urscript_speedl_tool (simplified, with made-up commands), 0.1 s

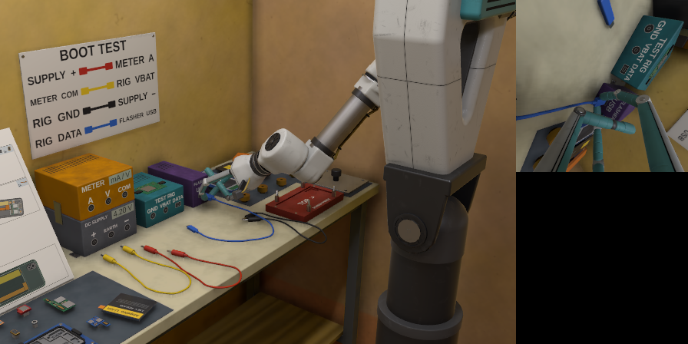R -121 613 1447, -63 58 51, -45 -81 37, 40, tips 0 53 154, 11 -5 195, -14 -4 196. Base. Camera 646, 0 36 93, 100 -1 0

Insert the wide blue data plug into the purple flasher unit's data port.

speedl(in_tool([0.005, 0.004, 0.004, 0.00, 0.00, 0.00]), a=5)
rq_move(219)
set_thumb([0.000, 0.000, 0.000])
set_index([0.000, 0.000, 0.000])
set_middle([0.000, 0.000, 0.000])
set_base([0.000, 0.000, 0.00])
